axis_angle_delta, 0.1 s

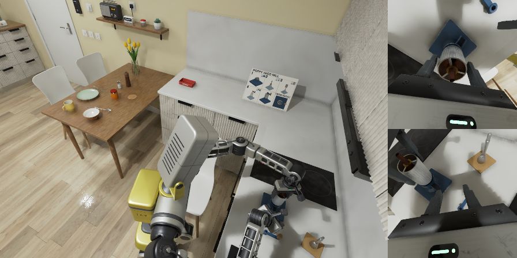R 544 40 128, 66 35 -66, 47 -88 0, 50. L 581 170 128, 0 0 -100, -98 -17 0, 69. Base. Camera 143 -414 1058, -6 74 -68, 99 13 6

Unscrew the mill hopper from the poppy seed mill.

left position: 0.0 0.0 0.0; rotation: 0.00 0.00 -1.00 26.5
base: 0.0 0.0 0.0
